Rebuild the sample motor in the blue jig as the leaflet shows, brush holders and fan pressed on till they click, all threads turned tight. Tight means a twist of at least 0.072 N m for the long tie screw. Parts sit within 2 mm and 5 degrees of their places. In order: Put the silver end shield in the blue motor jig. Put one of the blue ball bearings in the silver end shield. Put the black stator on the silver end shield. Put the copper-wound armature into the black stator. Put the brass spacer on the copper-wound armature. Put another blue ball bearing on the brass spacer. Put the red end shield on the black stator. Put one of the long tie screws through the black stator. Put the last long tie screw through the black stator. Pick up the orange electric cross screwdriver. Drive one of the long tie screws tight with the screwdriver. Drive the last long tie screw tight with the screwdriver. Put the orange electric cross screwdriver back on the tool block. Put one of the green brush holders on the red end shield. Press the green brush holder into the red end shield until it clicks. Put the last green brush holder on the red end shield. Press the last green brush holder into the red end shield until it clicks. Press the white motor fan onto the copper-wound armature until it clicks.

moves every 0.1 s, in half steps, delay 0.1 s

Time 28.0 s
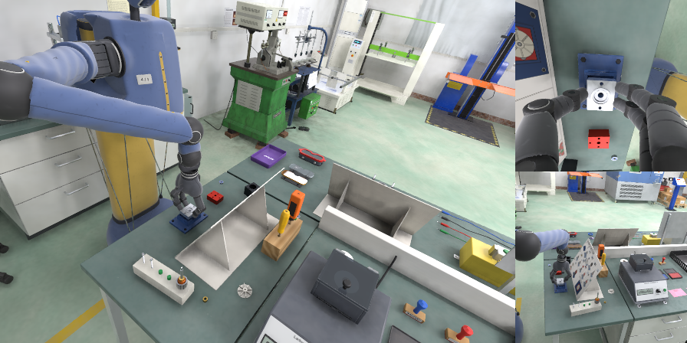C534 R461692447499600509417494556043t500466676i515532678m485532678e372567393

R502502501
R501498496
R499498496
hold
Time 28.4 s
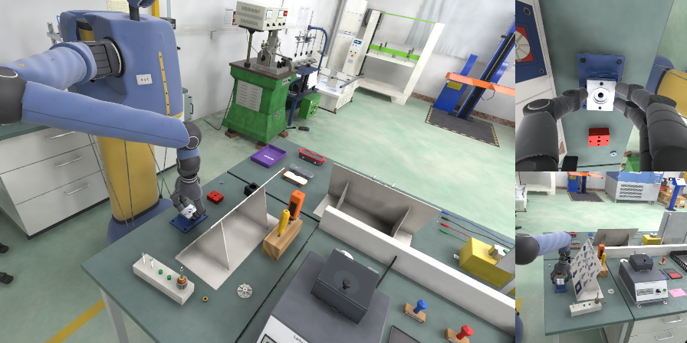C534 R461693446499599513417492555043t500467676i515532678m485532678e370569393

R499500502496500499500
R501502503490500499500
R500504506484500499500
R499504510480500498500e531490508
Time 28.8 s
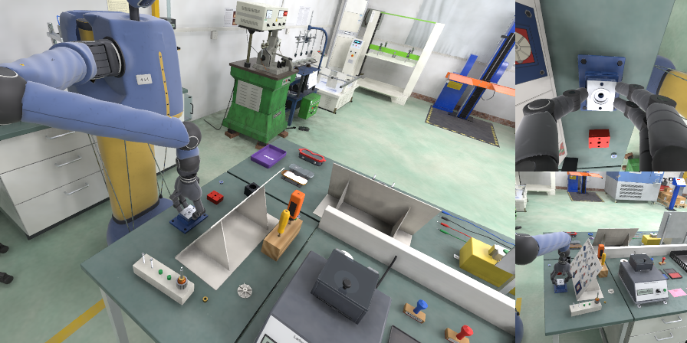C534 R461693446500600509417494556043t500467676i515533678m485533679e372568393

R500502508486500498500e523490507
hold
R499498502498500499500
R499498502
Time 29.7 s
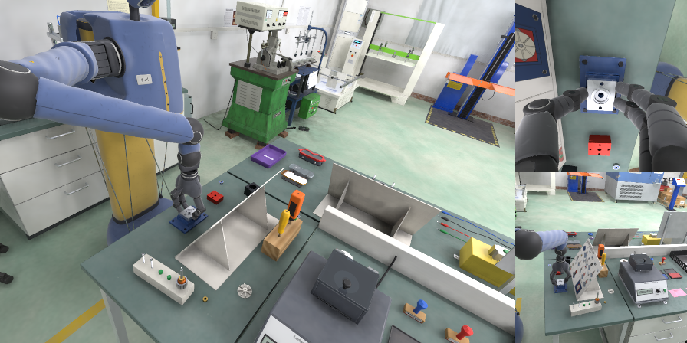C534 R461694447501600501417500556044t500466676i515533678m485533679e376566394

Rt500498500i500503500m500503500
R499496502t500497500i500504500m500504500
Rt500495500i500505500m500506500
R499496504m500504500
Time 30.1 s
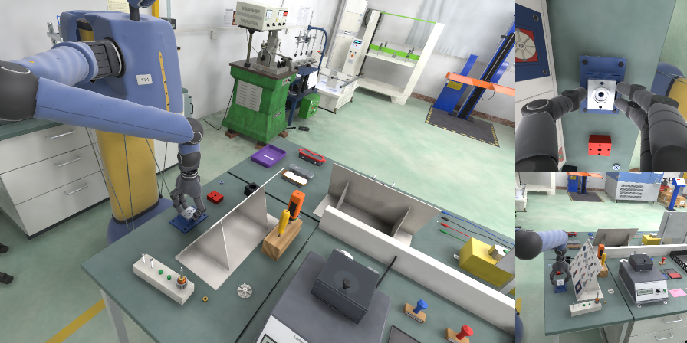C534 R461694446501600501417500556051t500463676i515536678m485536679e376566394

Ri500502500
Rm500500499
R499498504
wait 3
R499478502
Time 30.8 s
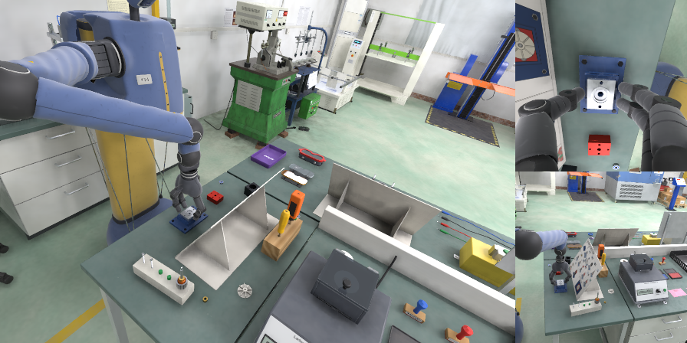C534 R461694447501600501417500556056t500460676i515539678m485539678e375566394

R499460502
R499452502
R501456504499500502500
R501472504
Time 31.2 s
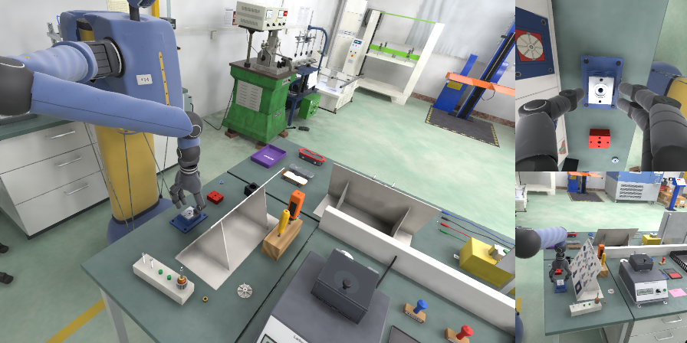C534 R461688447501600501417500556056t500460676i515539678m485539678e374563394

hold
hold
hold
hold
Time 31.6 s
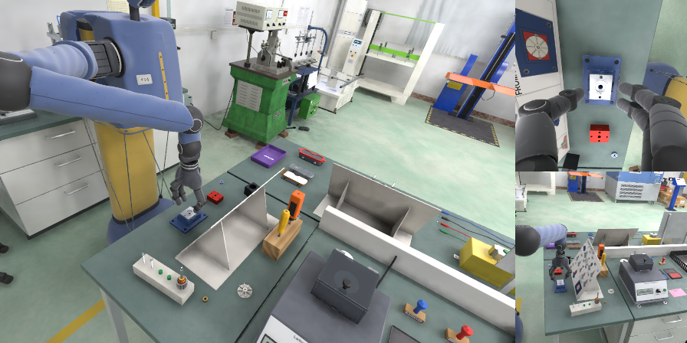C534 R461685447500600501417499556056t500460676i515539678m485539678e374562394

Rt500497501i500503501m500503501
Rt500484504i500515503m500515504
Rt500471505i500530504m500533504
Rt500459501i500543500m500538501
Rt500463496m500535496
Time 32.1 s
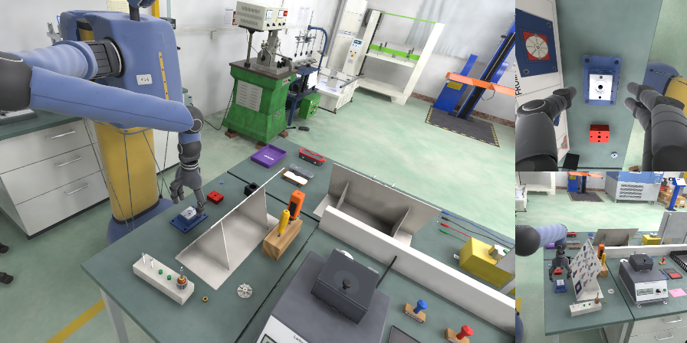C534 R461685447500600501417499556115t500431682i515568683m485568682e374562394

Rt500478495i500522495m500522495
Rt500489497i500510497m500512497
hold
Rt500499499m500501500
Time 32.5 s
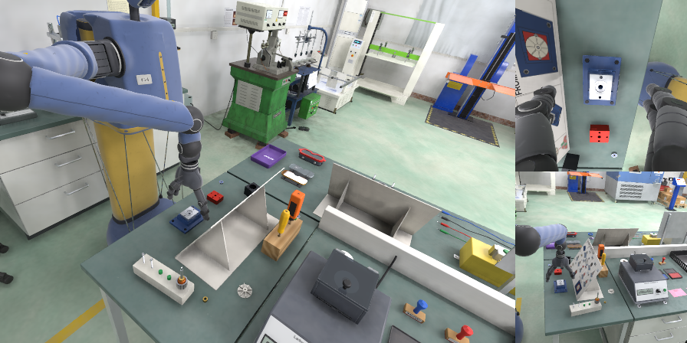C534 R461685447500600501417499556153t500408677i515590678m485591678e374562394

R507492517499498497500t500509500i500491500m500490500
R521486540497496491500t500512500i500488500m500488500
R536480566494494486500t500511500i500489500m500489500e538488512
R545474583491490482500t500509499i500490499m500489499e555482517
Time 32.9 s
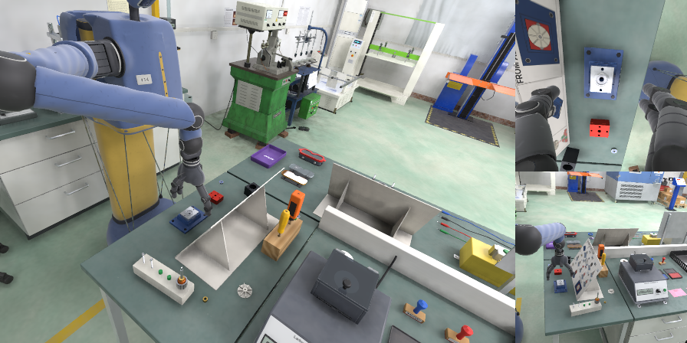C534 R465683454506600499416505554137t500419677i515579679m485579678e379560396

R552470594491488481500t500507500i500489500m500489500e566484523
R555472599492488479500t500506500i500489500m500489500e571490527
R558474596492488479500t500506500i500488500m500488500e575488530
R563476593492488479500t500507500i500489500m500488500
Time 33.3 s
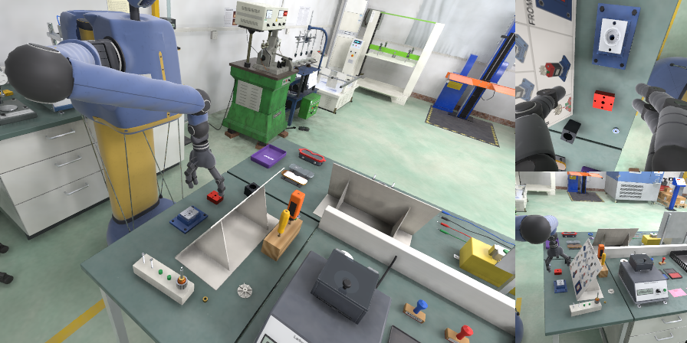C534 R477677473520598493413521545115t500428677i515565678m485565678e395556402

R569480589492488479500t500507500i500489500m500488500
R576486585495490482500t500508500i500488500m500488500e585500543
R582492580496490486500t500509500i500488500m500488499e583504543
R588496574498488487500t500509499i500488495m500488493e575508542
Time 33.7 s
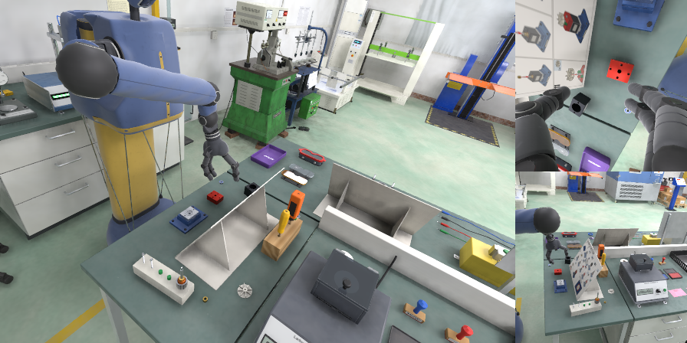C534 R493674491533594491414534537091t500437677i515551678m485550678e415554412

R591500570498488487500t500509500i500488489m500488488
R592502567498490487500t500509500i500487483m500487484
R593504565498490487500t500510499i500489487m500489489
R596504562498490487500t500511493i500490493m500490494e556526536
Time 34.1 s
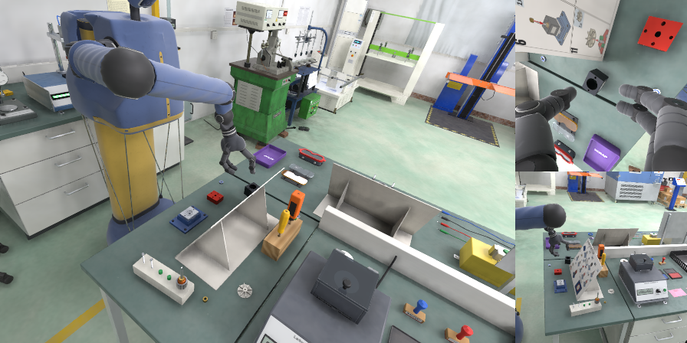C534 R513675505541591492414541530062t500449677i515534662m485533662e431557423

R599504552498488487500t500512487i500490498m500491498e548524534
R606506537498488487500t500512484i500494499m500494499e541528530
R609510513495488488500t500511488i500495499m500496499e534528525
R610512490492490493500t500509494m500498500
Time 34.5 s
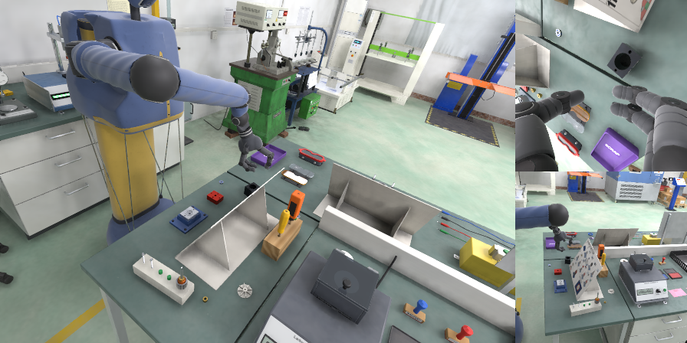C534 R535676513548587494415548522038t500465660i515526660m485525660e442561432

R606512468490490499500t500507498i500498500
R601514452489490501500t500506500
R592516434490492499500t500505500e513518511
R585520424491492501500m500499500e508514507
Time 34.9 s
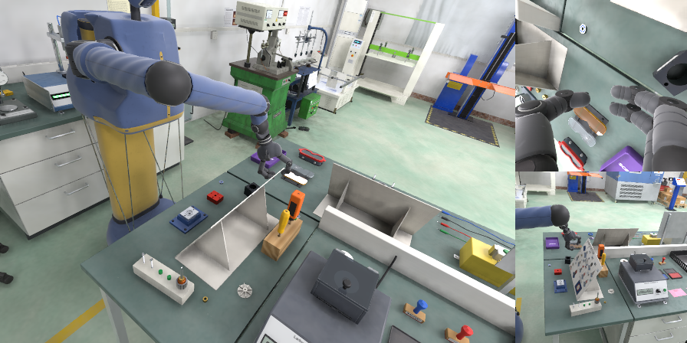C534 R557680504548587491414549512028t500473658i515524660m485524660e448565437

R572522416492492504500
R558526407493492508500
R542528406497494510500
R530524419498496508500
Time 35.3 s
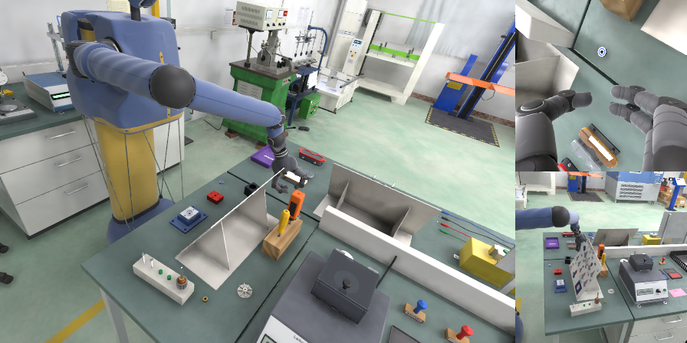C534 R570686485543590490410544506027t500475658i515524660m485523660e449568437

R517514445498496506500m500501500
R506504475
hold
hold
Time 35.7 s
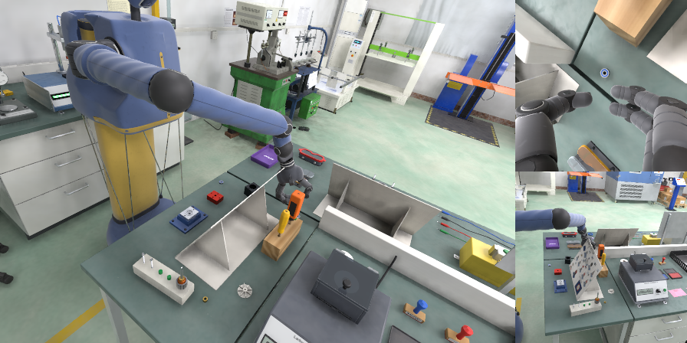C534 R572688478541591490409541504027t500475658i515524660m485524660e449569437

hold
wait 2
R500498500
hold
hold
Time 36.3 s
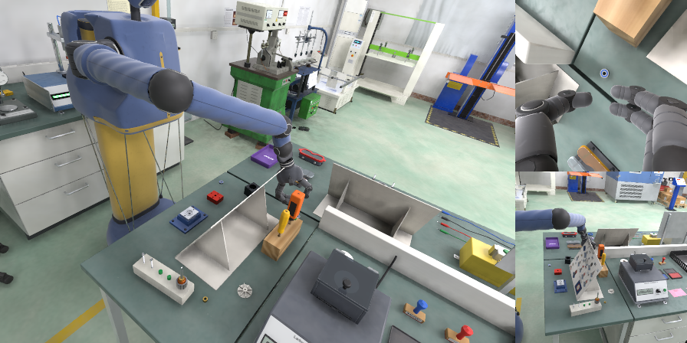C534 R572688477541591490409542504027t500475658i515524660m485524660e448569437

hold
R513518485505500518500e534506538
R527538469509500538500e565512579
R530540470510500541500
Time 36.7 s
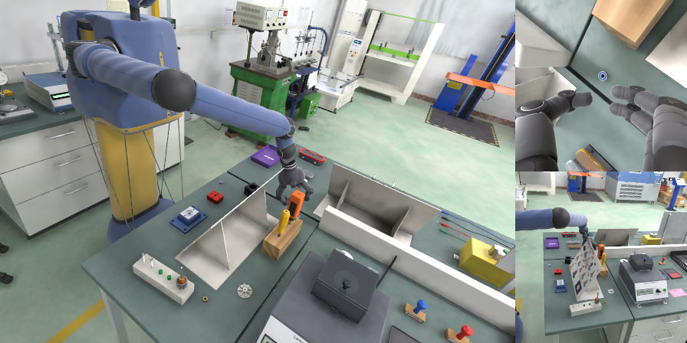C534 R573691475533594492406534505027t500475658i515524660m485524660e451569439

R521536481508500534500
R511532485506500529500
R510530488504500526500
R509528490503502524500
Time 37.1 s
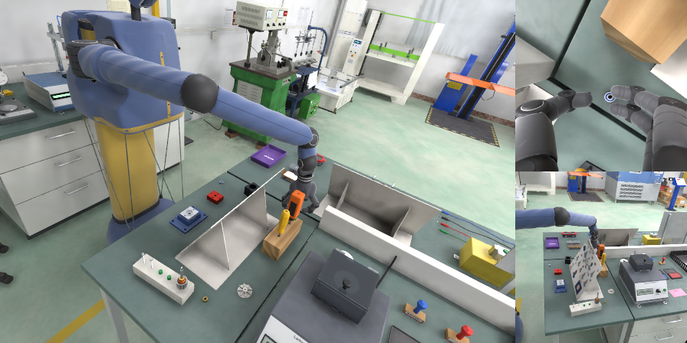C534 R577700470507600499400507506027t500475658i515524660m485524660e467578462

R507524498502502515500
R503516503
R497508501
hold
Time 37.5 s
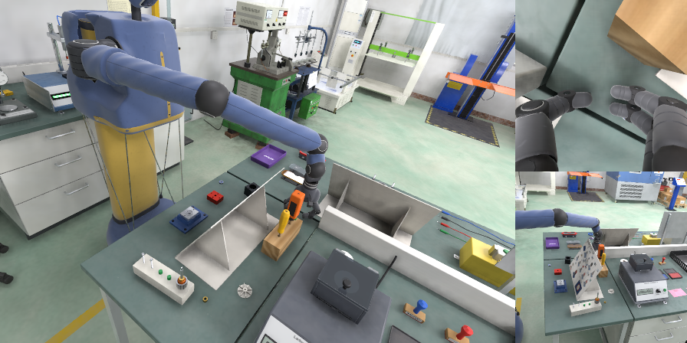C534 R578705469500600500400500507027t500475658i515524660m485524660e472584471

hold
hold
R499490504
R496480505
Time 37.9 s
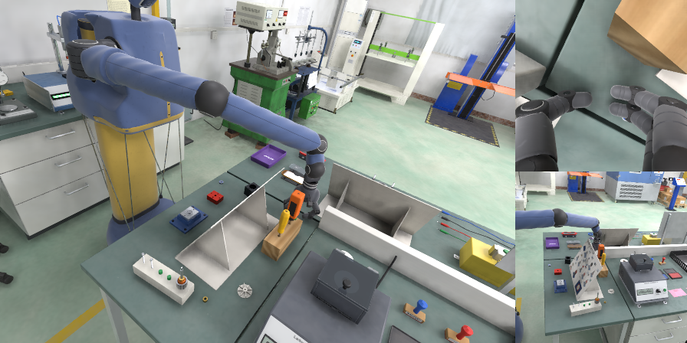C534 R578704469500600500400500507027t500475658i515524660m485524660e472584471

R486470512
R473468521
R462478528
R456490532
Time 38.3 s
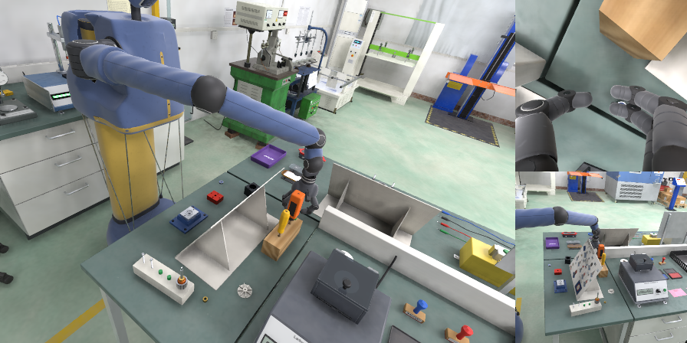C534 R574699473500600500400501507027t500475658i515524660m485524660e469577464

R458500533
R463504530
R478502518
hold
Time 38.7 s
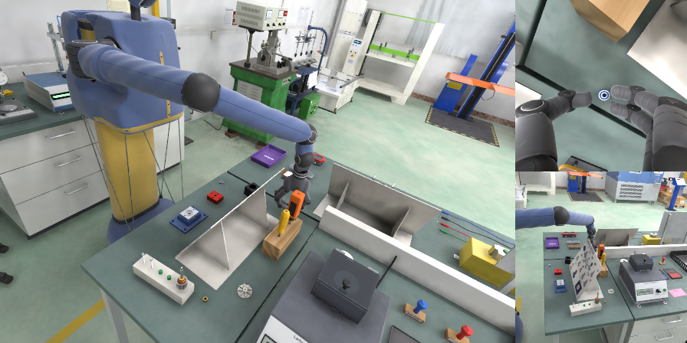C534 R567700478500600500400500507027t500475658i515524660m485524660e465575459

hold
hold
R499510504
R498520506
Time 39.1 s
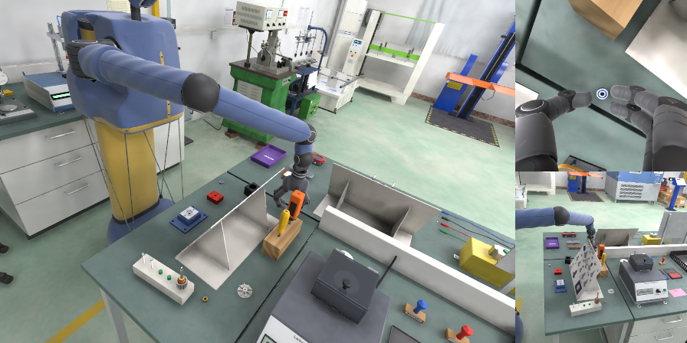C534 R567701478500600500400500507027t500475658i515524660m485524660e465576458

R498522506
R499516504
R499508504
hold
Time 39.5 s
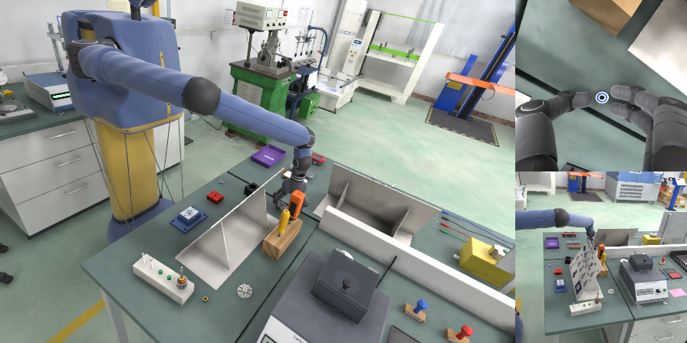C534 R566705479500600500400500507027t500475658i515524660m485524660e466579459

hold
R499498502
hold
R499500504500498500500
R499502504
